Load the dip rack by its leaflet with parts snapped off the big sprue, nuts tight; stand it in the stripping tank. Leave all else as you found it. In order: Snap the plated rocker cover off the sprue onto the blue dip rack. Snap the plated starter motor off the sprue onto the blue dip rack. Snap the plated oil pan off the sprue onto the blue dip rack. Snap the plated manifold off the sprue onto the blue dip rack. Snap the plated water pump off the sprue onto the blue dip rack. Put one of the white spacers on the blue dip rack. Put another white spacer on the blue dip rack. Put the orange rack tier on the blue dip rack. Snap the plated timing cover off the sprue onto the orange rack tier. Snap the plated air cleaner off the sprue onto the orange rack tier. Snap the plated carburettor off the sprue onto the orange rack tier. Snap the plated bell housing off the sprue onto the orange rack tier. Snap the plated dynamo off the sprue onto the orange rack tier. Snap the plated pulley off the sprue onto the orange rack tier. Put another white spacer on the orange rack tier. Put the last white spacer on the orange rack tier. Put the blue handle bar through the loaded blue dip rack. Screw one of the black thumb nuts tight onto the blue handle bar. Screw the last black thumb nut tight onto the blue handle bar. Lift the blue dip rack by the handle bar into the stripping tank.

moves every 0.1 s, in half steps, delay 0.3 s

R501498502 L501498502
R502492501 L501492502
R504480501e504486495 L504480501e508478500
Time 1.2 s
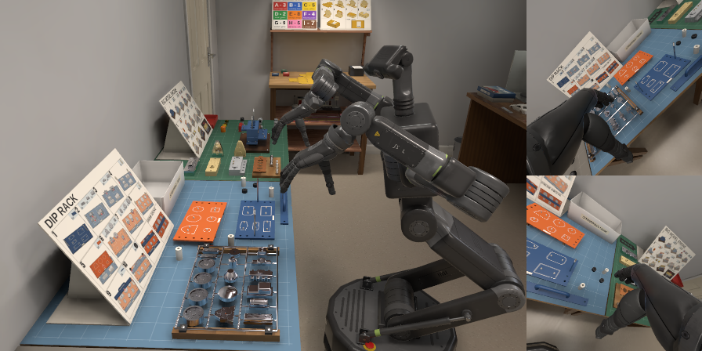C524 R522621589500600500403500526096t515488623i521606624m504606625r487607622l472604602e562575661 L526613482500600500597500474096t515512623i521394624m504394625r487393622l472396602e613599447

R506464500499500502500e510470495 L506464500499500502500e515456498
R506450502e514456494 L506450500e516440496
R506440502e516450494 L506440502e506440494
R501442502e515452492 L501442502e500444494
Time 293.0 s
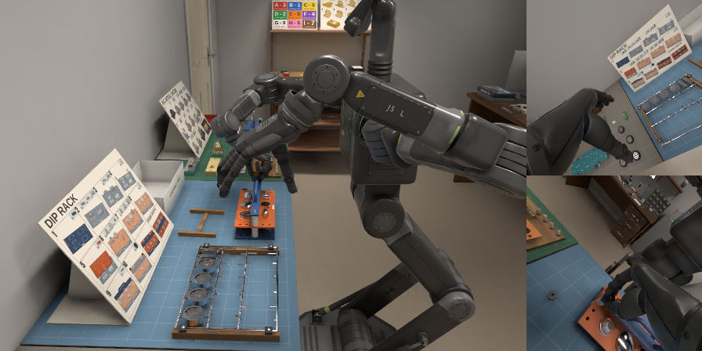C524 R493643566500600500597500522010t510534625i526556626m511562626r490542562l478540555e502581623 L495578413500600500600500496096t515512623i521394624m504394625r487393622l472396602e590558395

Ri496495498m498491497
Rt503502499i498500499m498497499
Rt502499500i500502500m496499500
Rt502497500i502504500m495502500
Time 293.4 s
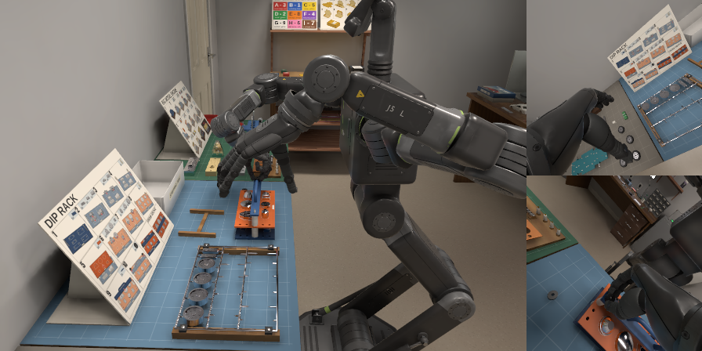C524 R493643566500600500597500522012t517533625i521561626m506559626r490542562l478540555e502581623 L495578413500600500600500496096t515512623i521394624m504394625r487393622l472396602e590558395

R499500503t500497500i503502500m497503500
Rt495497500i506499500m502506500
Rt489499500i509495500m507507500
Rt487501500i509492500m510507500
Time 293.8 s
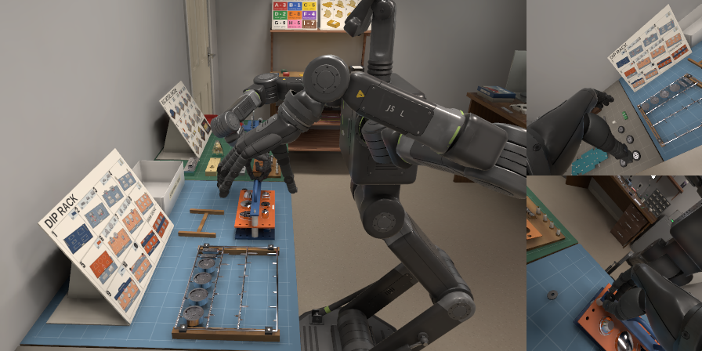C524 R493643566500600500597500522014t521531625i519564626m501557626r490542562l478540555e502581623 L495578413500600500600500496096t515512623i521394624m504394625r487393622l472396602e590558395

Rt491503500i505493500m508503500
Rt498507499i499493499m505497499
Rt503511498i495493498m501493498
Rt505513497i494493498m499491498
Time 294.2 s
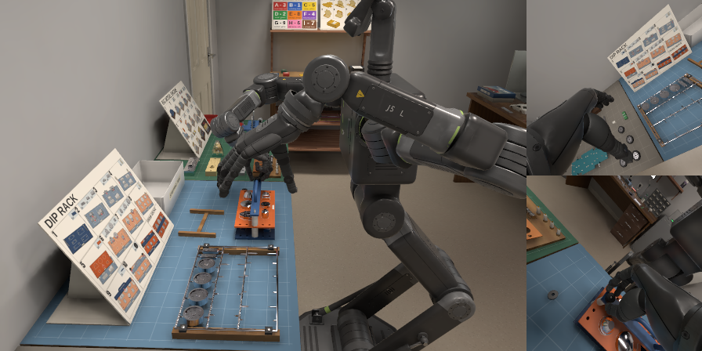C524 R493643566500600500598500522019t511529625i529561626m506564626r490542562l478540555e502581623 L495578413500600500600500496096t515512623i521394624m504394625r487393622l472396602e590558395

Rt507510498i496496498m498492498
Ri497496499
Rt507510498i497497499m497492498
Rt507510497i496497498m496492498
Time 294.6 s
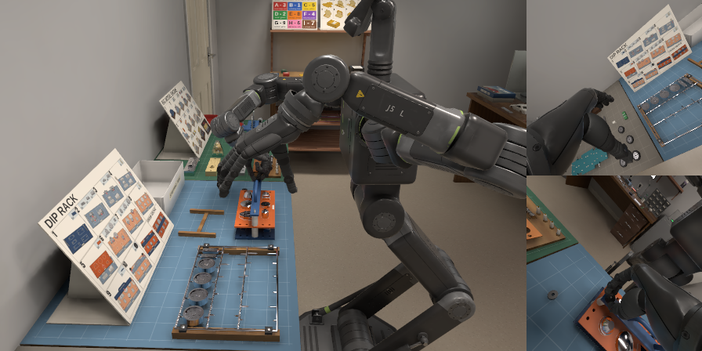C524 R493643566500600500597500522010t509534625i528555625m511563625r490542562l478540555e502581623 L495578413500600500600500496096t515512623i521394624m504394625r487393622l472396602e590558395

Rt508511497i495497498m496492498
Ri495496498m496491498
Rt507512497i495495498m497492498
Ri496495498m497492498
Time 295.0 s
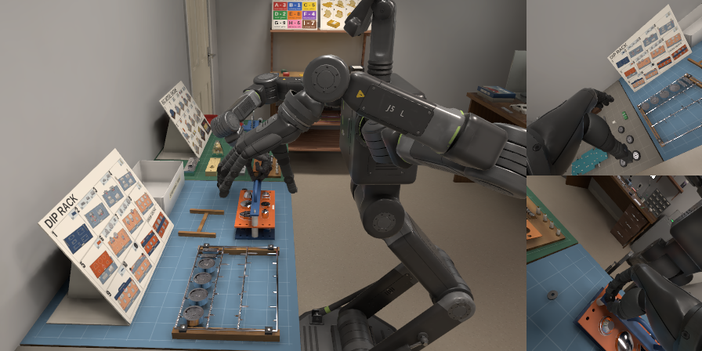C524 R493643566500600500597500522012t511533625i526558626m510561626r490542562l478540555e502581623 L495578413500600500600500496096t515512623i521394624m504394625r487393622l472396602e590558395

Ri497494498m498492498
Rt503500499i499501499m497499500
Rt503497499i501503499m496502500
Rt502496500i502503499m496503500
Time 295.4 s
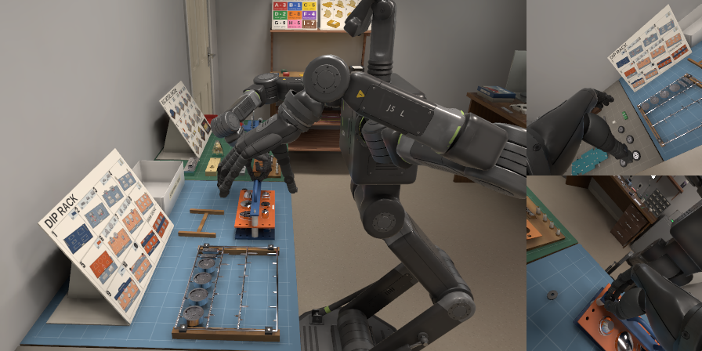C524 R493643566500600500597500522011t518533625i520562626m505557626r490542562l478540555e502581623 L495578413499600500600501496096t515512623i521394624m504394625r487393622l472396602e590558395

Rt497497500i505500500m500505500
Rt491498500i508497500m505507500
Rt487500500i509493500m509507500
Rt490502500i507492500m509505500
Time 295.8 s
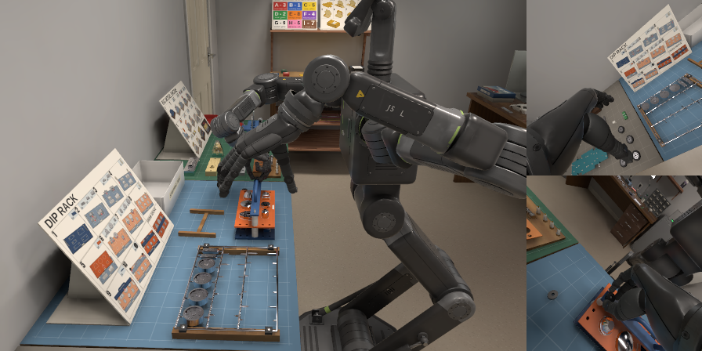C524 R493643566500600500597500522015t521531624i520565625m501557626r490542562l478540555e502581623 L495578413500600500600500496096t515512623i521394624m504394625r487393622l472396602e590558395

Rt495505500i502493500m506500500
Rt501510499i497493499m502495499
Rt504512498i494493498m500492498
Rt506510498i495496499m499492498
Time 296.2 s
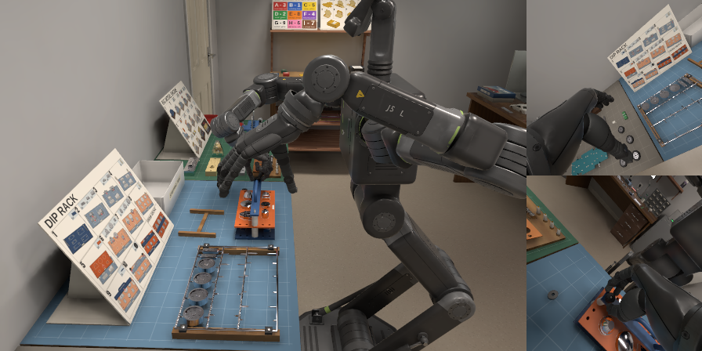C524 R493643566500600500598500522017t509530625i530559625m508565626r490542562l478540555e502581623 L495578413500600500600500496096t515512623i521394624m504394625r487393622l472396602e590558395

Rt507509498
Ri496497499m498493498
Rt507509497i496497498m497493498
Rt507510497i495497498m496492498
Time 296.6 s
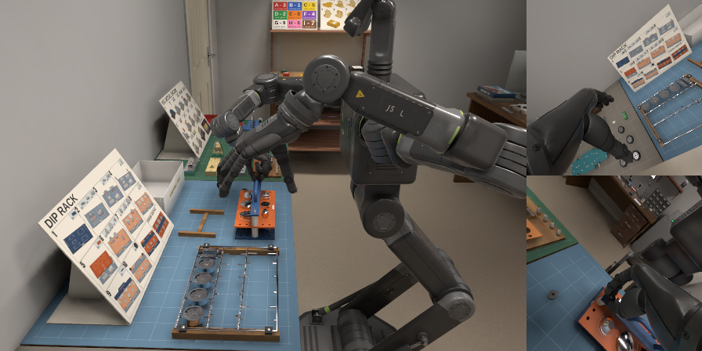C524 R493643566500600500597500522009t509535625i528555625m511562626r490542562l478540555e502581623 L495578413500600500600500496096t515512623i521394624m504394625r487393622l472396602e590558395

Rt507511497i495497498m496492498
Rt506511497i495496498m496491498
Rt505512497i495495498
Rt504512497i496495498m498492498
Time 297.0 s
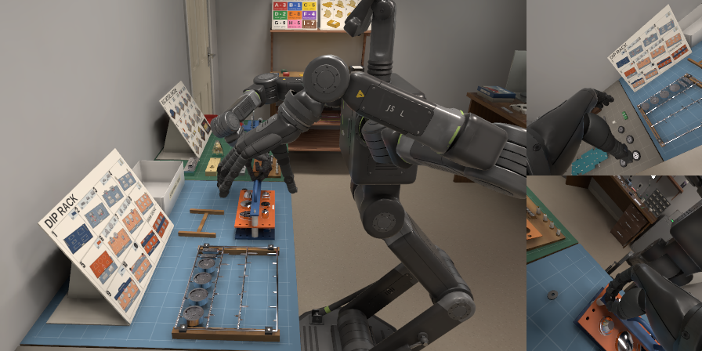C524 R493643566500600500597500522011t513533625i525559626m509561626r490542562l478540555e502581623 L495578413500600500600500496096t515512623i521394624m504394625r487393622l472396602e590558395

Rt503501499i498500499m498498499
Rt503498499i500503499m496501499
Rt502496499i501504499m496502500
Rt499497500i504502500m498504500
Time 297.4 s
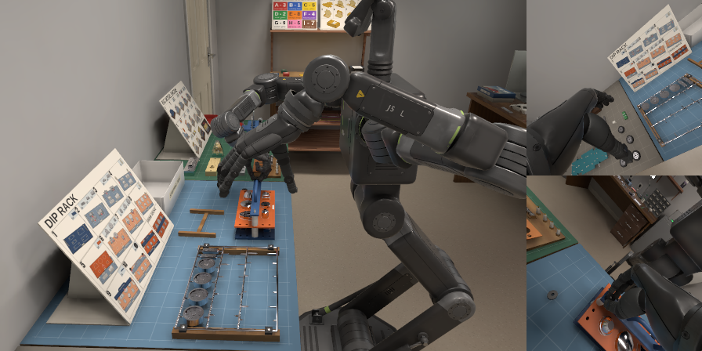C524 R493643566500600500597500522011t519533625i519562626m505557626r490542562l478540555e502581623 L495578413500600500600500496096t515512623i521394624m504394625r487393622l472396602e590558395

Rt493497500i507498500m503506500
R501500502t488499500i510494500m508507500
Rt488500500i508492500m510506500
Rt493503500i504493500m507502500
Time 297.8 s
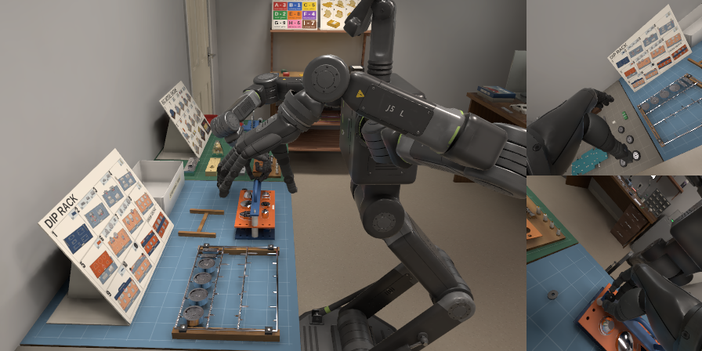C524 R493643566500600500597500522016t521530624i520565625m500558626r490542562l478540555e502581623 L495578413500600500600500496096t515512623i521394624m504394625r487393622l472396602e590558395

Rt499508499i498493499m503497499
Rt503512499i495493499m500492499
Rt504512498i495494498m499492499
Rt506509499i496497499m499493499
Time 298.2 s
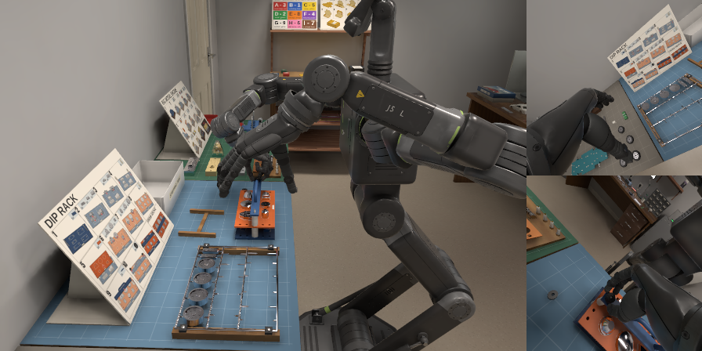C524 R493644566500600500598500522017t508530625i531558625m510565625r490542562l478540555e502581623 L495578413500600500600500496096t515512623i521394624m504394625r487393622l472396602e590558395

Rt507509498m498493498
Ri496498499m497493498
Rt507510497m496493498
Rt507510497i495497498m496492498
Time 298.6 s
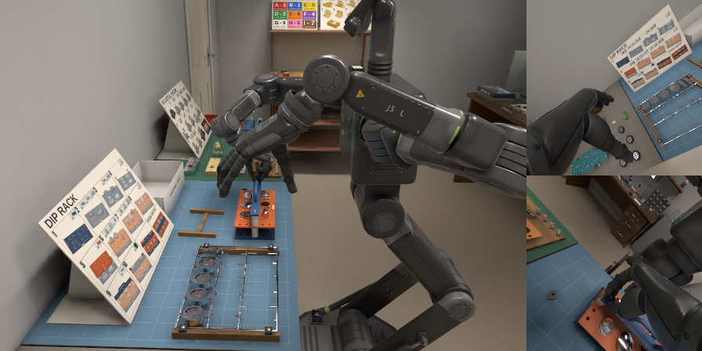C524 R493643566500600500598500522009t509534625i527555625m511561626r490542562l478540555e502581623 L495578413500600500600500496096t515512623i521394624m504394625r487393622l472396602e590558395

Rt507511497i495497498m497492498
Rt507512497i495496498m497491498
Ri496496498
hold
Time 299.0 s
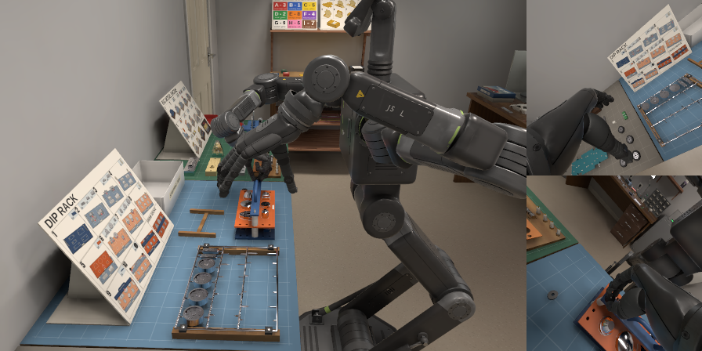C524 R493643566500600500597500522011t513533625i525558626m508560626r490542562l478540555e502581623 L495578413500600500600500496096t515512623i521394624m504394625r487393622l472396602e590558395

Rt503500499i499502499m497500499
Rt503497499i501504499m495502499
Rt501496500i502503500m496503500
Rt496497500i505500500m501505500
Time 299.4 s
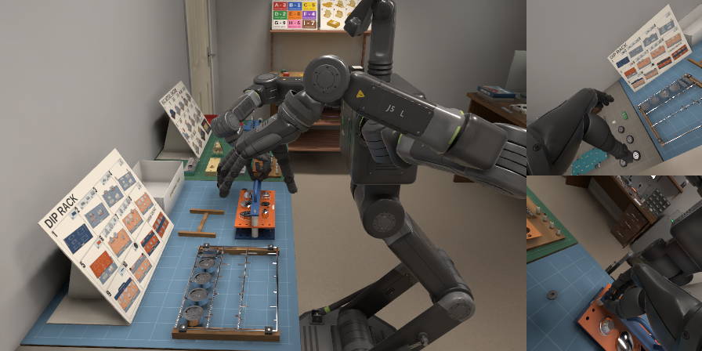C524 R493643566500600500597500522011t519533625i520561626m504556626r490542562l478540555e502581623 L495578413500600500600500496096t515512623i521394624m504394625r487393622l472396602e590558395

Rt490498500i508496500m506507500
Rt487500500i509493500m510507500
Rt491502500i506493500m508504500
Rt497506500i501493500m505499500
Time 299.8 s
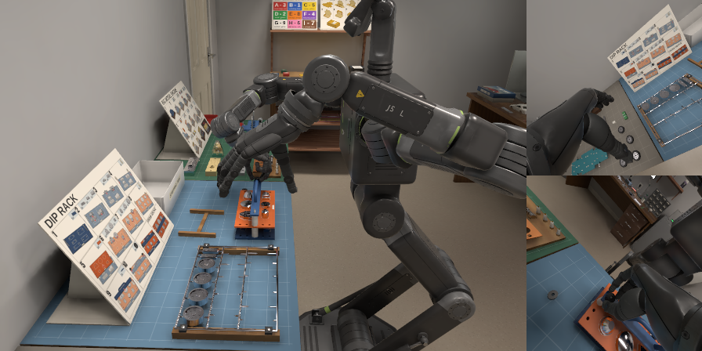C524 R493644566500600500597500522017t520530625i522565625m500559626r490542562l478540555e502581623 L495578413500600500600500496096t515512623i521394624m504394625r487393622l472396602e590558395

Rt502511498i496493499m502494499
Rt504513497i494493498m500491498
Rt506510498i496496499m499492498
Rt506509498i497497499
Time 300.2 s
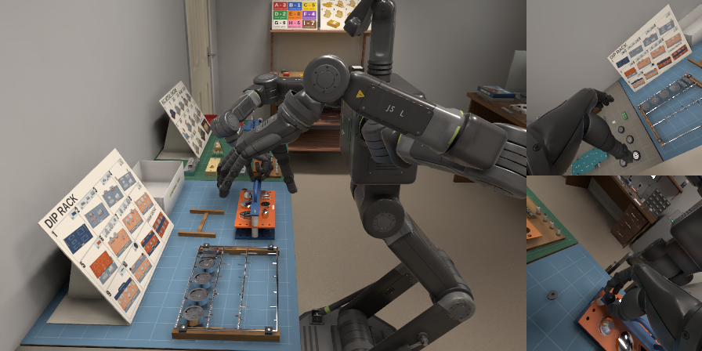C524 R493644566500600500598500522015t508531625i530557625m510565625r490542562l478540555e502581623 L495578413500600500600500496096t515512623i521394624m504394625r487393622l472396602e590558395

Rt507509498i497497499m497493498
Rt507510497i496498498m497493498
Rt507510497i495498498m496492498
Rt507511497i495497498m496492498
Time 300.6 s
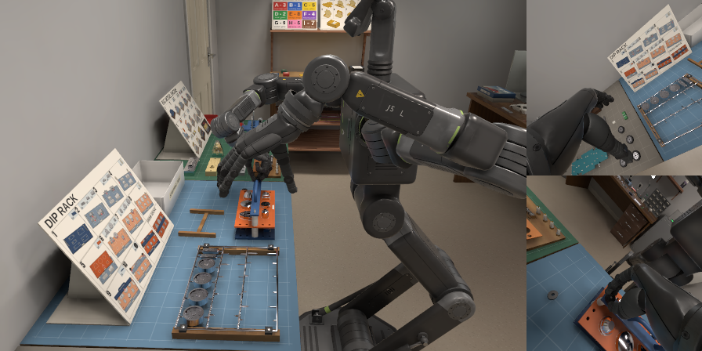C524 R493644566500600500598500522010t510534625i527555626m511562625r490542562l478540555e502581623 L495578413500600500600500496096t515512623i521394624m504394625r487393622l472396602e590558395

Rt507511497i495497498m496491498
Rt506512497i496496498m497491498
Ri497495498
Rt503501500i499501500m498498500
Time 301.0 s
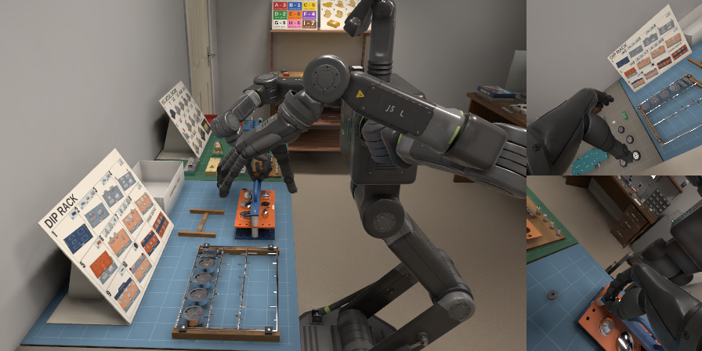C524 R493644566500600500597500522012t513533625i524559626m508560626r490542562l478540555e502581623 L495578413500600500600500496096t515512623i521394624m504394625r487393622l472396602e590558395

Rt503498500i500504500m496501500
Rt502497500i501504500
Rt498497499i504502499m499504499
Rt492498500i508498500m504506500
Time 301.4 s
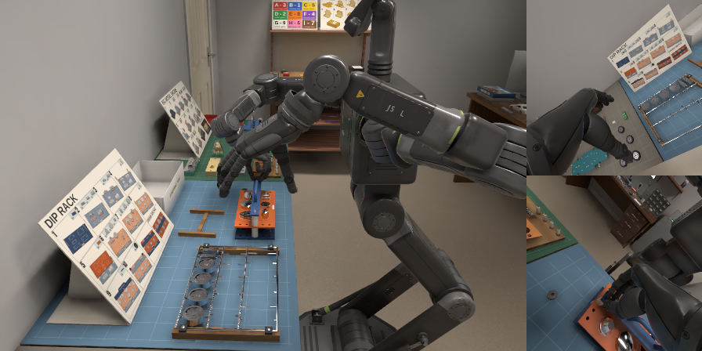C524 R493644566500600500597500522012t520532625i519562626m504557626r490542562l478540555e502581623 L495578413500600500600500496096t515512623i521394624m504394625r487393622l472396602e590558395

Rt488499500i509493500m508508500
Rt489501500i508492500m509506500
Rt494505499i503493499m507501499
Rt500509498i498493499m503495499
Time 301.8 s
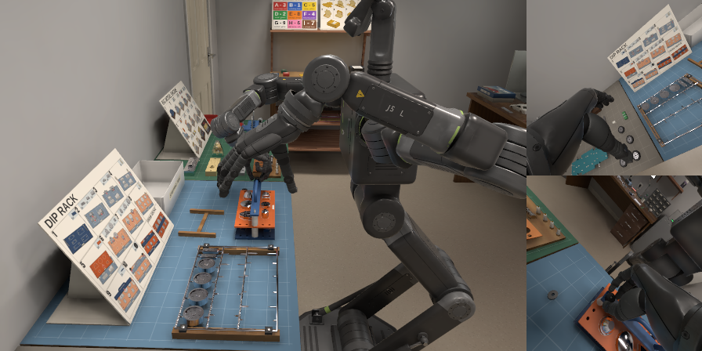C524 R493644566500600500597500522018t518529625i524565625m502560625r490542562l478540555e502581623 L495578413500600500600500496096t515512623i521394624m504394625r487393622l472396602e590558395

Rt504513498i494493499m500492499
Rt506511498i495495499m499491498
Rt506509498i496497499
Rt507509498m498493498
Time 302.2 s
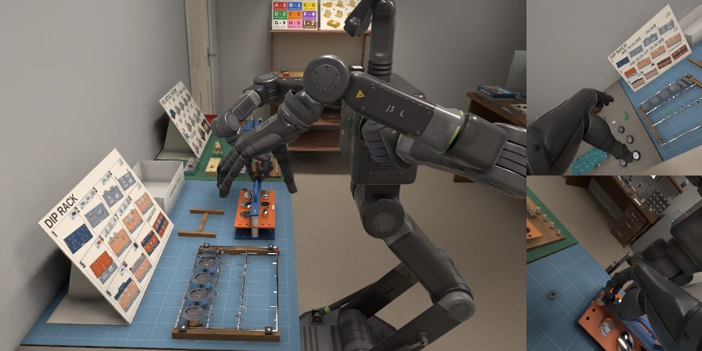C524 R493644566500600500598500522012t508533625i530556625m511564625r490542562l478540555e502581623 L495578413500600500600500496096t515512623i521394624m504394625r487393622l472396602e590558395

Ri496498498m497493498
Rt507510497i496498498m496492498
Rt508511497i495498498m496491498
Ri495497498m496491498
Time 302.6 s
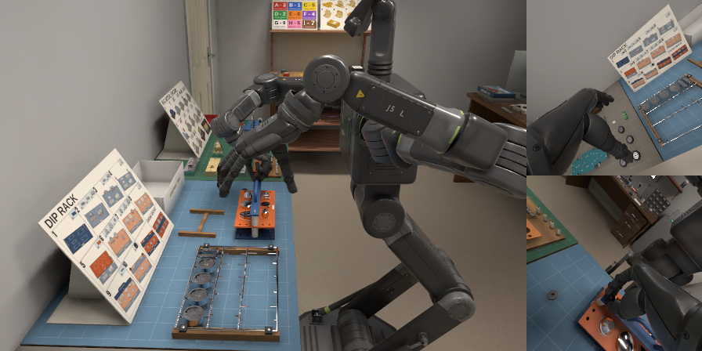C524 R493644566500600500598500522010t510534625i527555626m511562625r490542562l478540555e502581623 L495578413500600500600500496096t515512623i521394624m504394625r487393622l472396602e590558395

Rt507512497i495496498m497491498
Rm497491497
Rt503502500i498500500m498497500
Rt502499500i500502500m496500500
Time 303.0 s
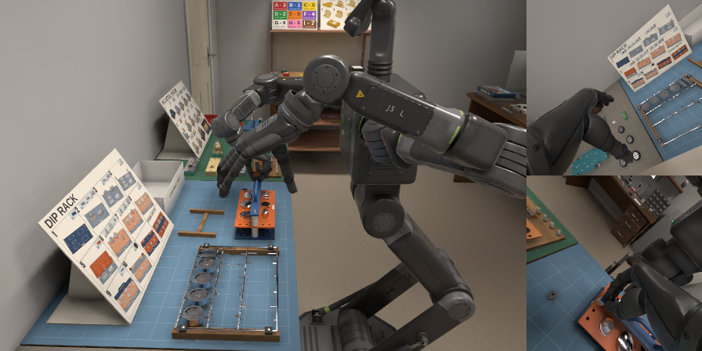C524 R493644566500600500597500522012t515532625i523560626m507560626r490542562l478540555e502581623 L495578413500600500600500496096t515512623i521394624m504394625r487393622l472396602e590558395

Rt502497499i501504499m496502500
Rt500497499i503502499m497503500
Rt495497499i506499500m502506500
Rt490499500i509495500m507507500
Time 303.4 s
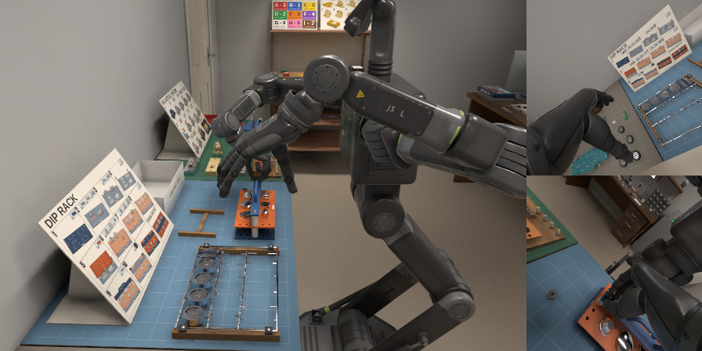C524 R493643566500600500597500522013t520532626i519563626m503556626r490542562l478540555e502581623 L495578413500600500600501496096t515512623i521394624m504394625r487393622l472396602e590558395

Rt488501500i509492500m510507500
Rt491503500i505493500m508503500
Rt497507499i500494499m504498499
Rt503511499i495493499m501493499
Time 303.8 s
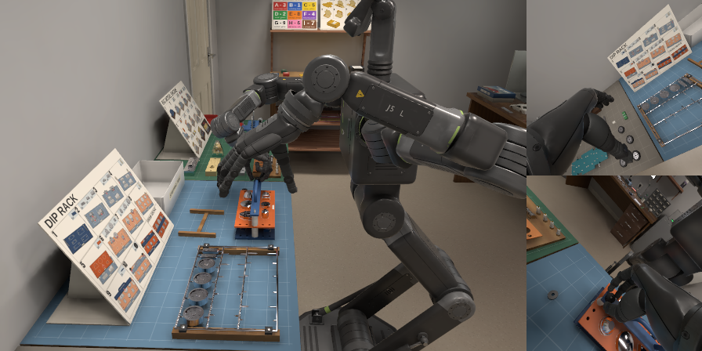C524 R493644566500600500598500522019t516529625i526563625m503562626r490542562l478540555e502581623 L495578413500600500600500496096t515512623i521394624m504394625r487393622l472396602e590558395

Rt505513498i494493498m499491498
Rt507510498i496496499
Ri496497499m498493498
Rt507510498m497492498
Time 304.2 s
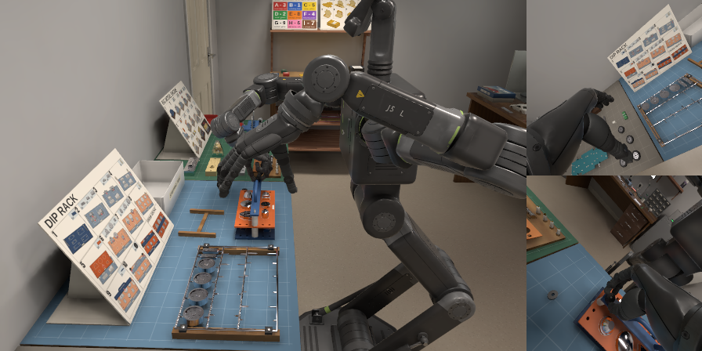C524 R493644566500600500598500522011t508533624i529555625m511563625r490542562l478540555e502581623 L495578413500600500600500496096t515512623i521394624m504394625r487393622l472396602e590558395

Rt507510497i496497498m496492498
Rt508511497i496497498m496492498
Ri495497498m496492498
Rt507512497i495496498m497492498
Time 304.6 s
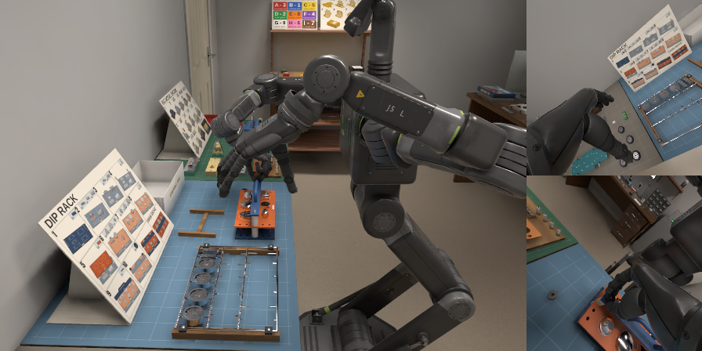C524 R493644566500600500597500522011t510533625i527557626m511562626r490542562l478540555e502581623 L495578413500600500600500496096t515512623i521394624m504394625r487393622l472396602e590558395

R499500503i495495498m498492498
Rt504512497m499493498
Rt503500499i499501499m497499499
Rt503497499i501503499m495502499
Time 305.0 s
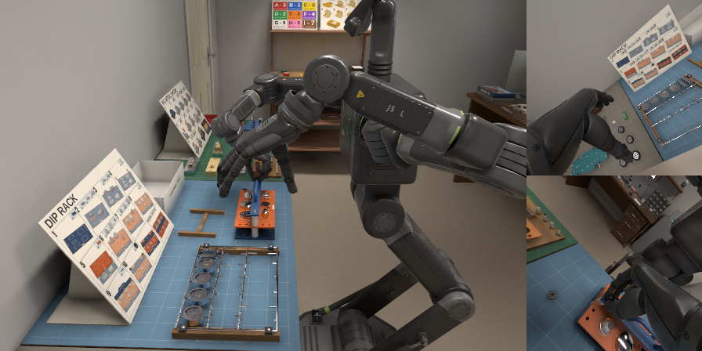C524 R493644566500600500597500522012t516533625i522561626m506558626r490542562l478540555e502581623 L495578413500600500600500496096t515512623i521394624m504394625r487393622l472396602e590558395

Ri502503500m496503500
Rt497497500i505501500m500505501
Rt491498500i508497500m505507500
Rt487499500i510493500m509507500
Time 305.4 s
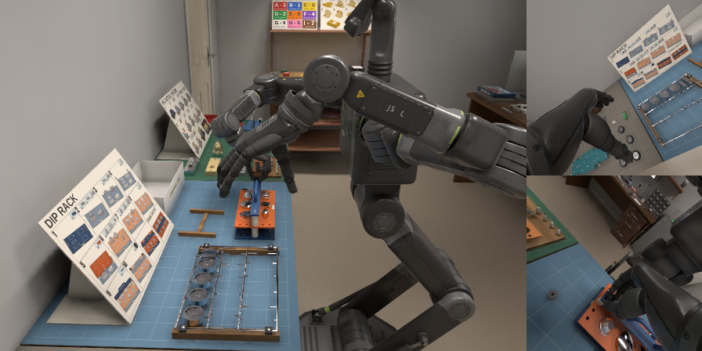C524 R493644566500600500597500522012t520532625i519563626m503556626r490542562l478540555e502581623 L495578413500600500600501496096t515512623i521394624m504394625r487393622l472396602e590558395

Rt490502500i507492500m509505500
Rt495505500i502493500m506500500
Rt501510499i496493499m502495499
Rt504513498i494493498m500492498
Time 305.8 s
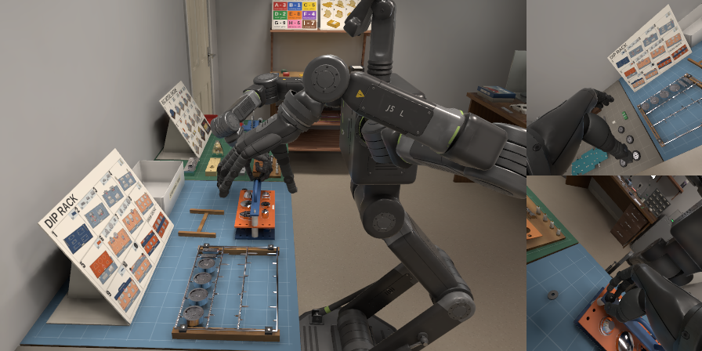C524 R493644566500600500598500522018t513529625i528562625m505563625r490542562l478540555e502581623 L495578413500600500600500496096t515512623i521394624m504394625r487393622l472396602e590558395

Rt506510498i495496498m499492498
Rt507509498
Ri497497499m498493498
Rt507510497i496497498m497493498
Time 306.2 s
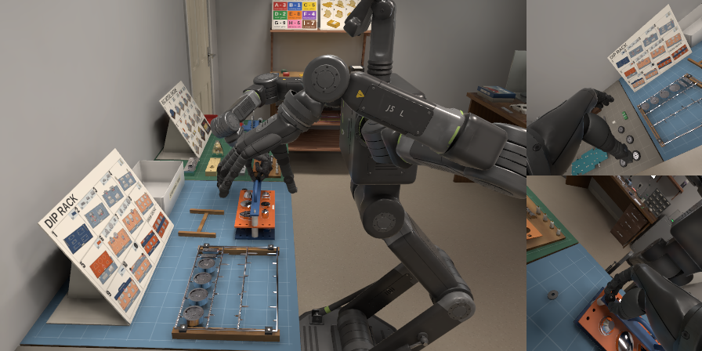C524 R493644566500600500598500522010t509534625i528555626m511562625r490542562l478540555e502581623 L495578413500600500600500496096t515512623i521394624m504394625r487393622l472396602e590558395

Rt507510497i495497498m496492498
Rt507511497i495496498m496492498
Rt507511497i495496498m496492498
Ri496495498m497492498
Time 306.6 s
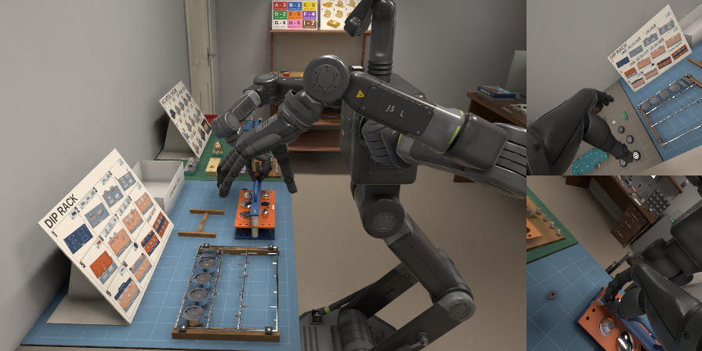C524 R493644566500600500597500522011t512534625i526558626m510561626r490542562l478540555e502581623 L495578413500600500600500496096t515512623i521394624m504394625r487393622l472396602e590558395

Rt504512497i496495498m498492498
Rt503501499i498500499m498498500
Rt503498500i500503500m496501500
Rt503497500i501504500m496502500
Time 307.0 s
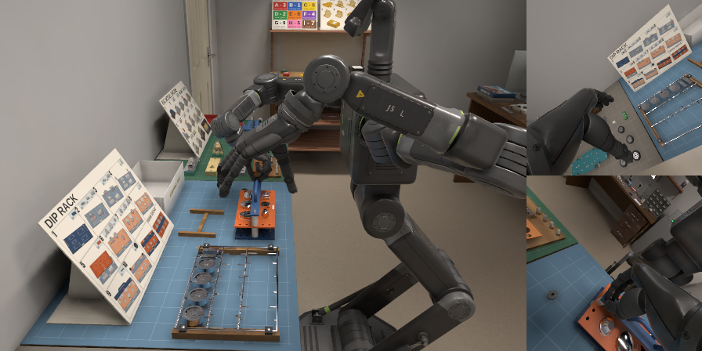C524 R493644566500600500597500522011t518533625i521561626m505557626r490542562l478540555e502581623 L495578413500600500600500496096t515512623i521394624m504394625r487393622l472396602e590558395

Rt499497500i504502500m498504500
Rt493497500i507498500m503506500
Rt488499500i509494500m508507500
Rt488501500i508492500m510506500
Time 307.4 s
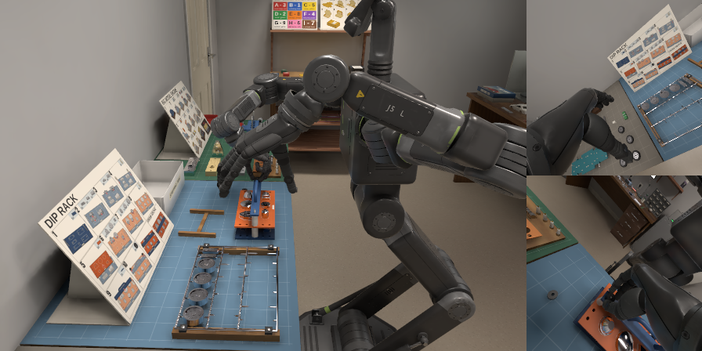C524 R493644566500600500597500522014t521531625i520564626m501557626r490542562l478540555e502581623 L495578413500600500600500496096t515512623i521394624m504394625r487393622l472396602e590558395

Rt493504499i504493499m507502499
Rt499508499i499493499m503497499
Rt504512498i495493498m500492499
Rt504512498i494494499m499492499
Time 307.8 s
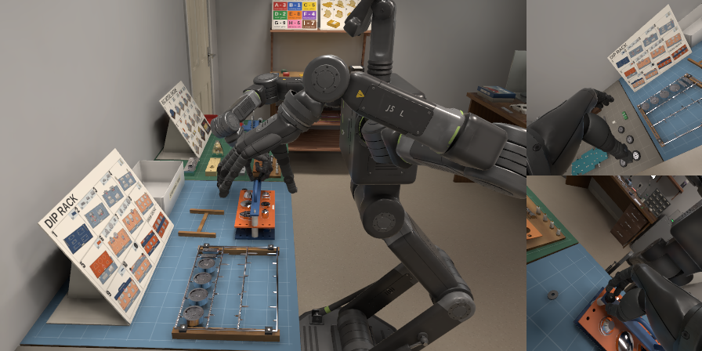C524 R493644566500600500598500522018t511529625i529560626m508564626r490542562l478540555e502581623 L495578413500600500600500496096t515512623i521394624m504394625r487393622l472396602e590558395

Rt506509498i496497499m499493498
Rt507509498m498493498
Ri497497499m497493498
Rt508510497i496498498m496492498
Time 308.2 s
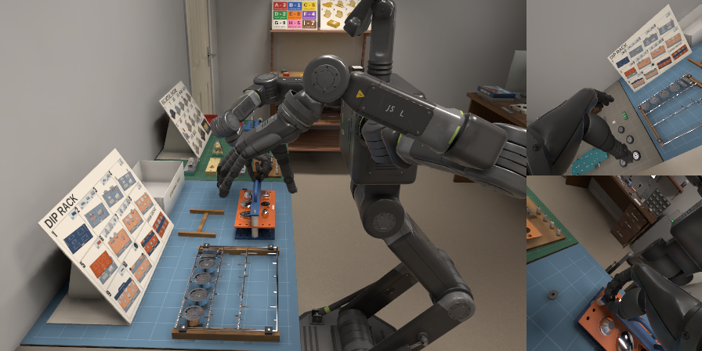C524 R493644566500600500597500522009t509534625i528555625m511562626r490542562l478540555e502581623 L495578413500600500600500496096t515512623i521394624m504394625r487393622l472396602e590558395

Rt508510497i495498498m496492498
Ri495497498m496492498
Rt507511497i495496498m497491498
Rt506512497i496496498
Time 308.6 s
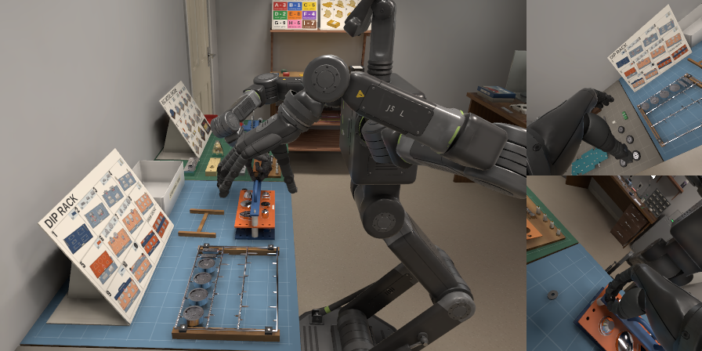C524 R493644566500600500597500522010t512534625i526557626m509561626r490542562l478540555e502581623 L495578413500600500600500496096t515512623i521394624m504394625r487393622l472396602e590558395

Ri497495498m499492498
Rt504500500i499502500m497499500
Rt503497500i500505500m495501500
Ri502504500m496503500
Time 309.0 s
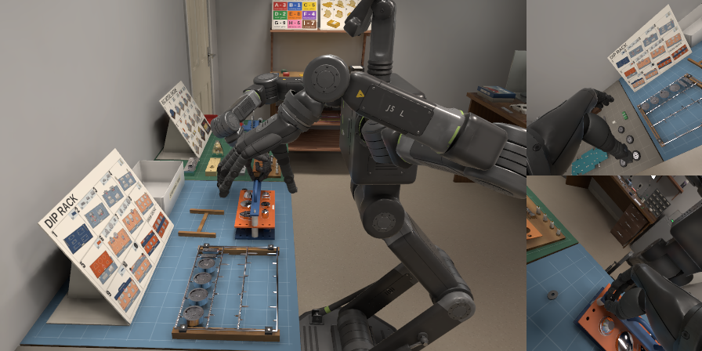C524 R493644566500600500597500522011t517533625i521561626m505557626r490542562l478540555e502581623 L495578413500600500600500496096t515512623i521394624m504394625r487393622l472396602e590558395

Rt496497499i505500499m501506499
Rt490498500i509496500m506507500
Rt487500500i509492500m510507500
Rt490502500i506493500m508504500
